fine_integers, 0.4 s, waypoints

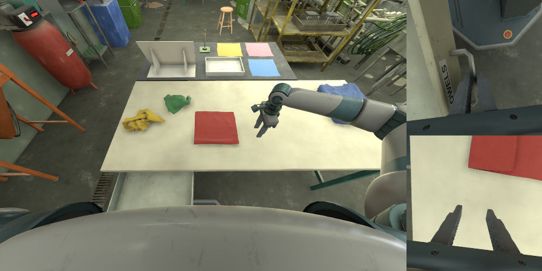R 545 -307 927, 0 0 -100, 100 1 0, 50. L 10 271 729, 25 0 -97, -97 -1 -25, 12. Base. Head 0 58. Camera 123 0 1557, 53 0 -85, 0 -100 0
54475,-30714,92691,-22139,-22275,36,5022,978,27070,72878,-20964,20843,-2616,1174,0,0,0,-16,10113

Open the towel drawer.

54454,-30695,92714,-22155,-22278,30,5022,-352,27155,72948,-20955,20874,-2556,0,-1,0,0,-21,10108
